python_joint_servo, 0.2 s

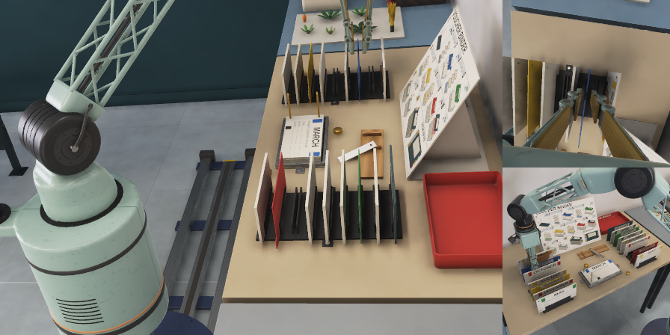R joints 43 48 72 0 61 -44, 711 -644 122, -2 1 -100, 1 -100 -1, 24. Torso joints 12. Camera -1107 -678 942, 81 19 -56, 13 -98 -13
arm.servo_j([0.756, 0.844, 1.255, -0.004, 1.062, -0.760])
arm.gripper.move(0.024)
torso.move(0.012)

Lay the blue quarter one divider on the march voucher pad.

arm.servo_j([0.754, 0.842, 1.269, 0.004, 1.031, -0.761])
